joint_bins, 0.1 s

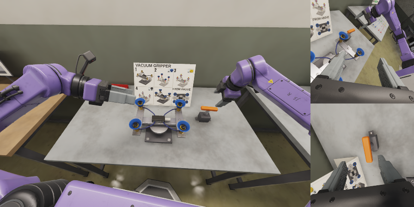R joints 96 56 101 103 47 113 98, 556 -251 221, 32 0 -95, -95 -2 -32, 70. L joints 102 92 108 137 -24 -58 -165, 366 137 358, 28 -87 -40, -78 -45 44, 74. Torso joints 685. Base. Head 9 48. Camera 127 12 600, 67 11 -74, 16 -99 0

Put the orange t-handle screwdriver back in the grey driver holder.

129 127 128 127 128 128 128 190 128 128 128 128 128 128 128 200 128 128 128 128 128 128
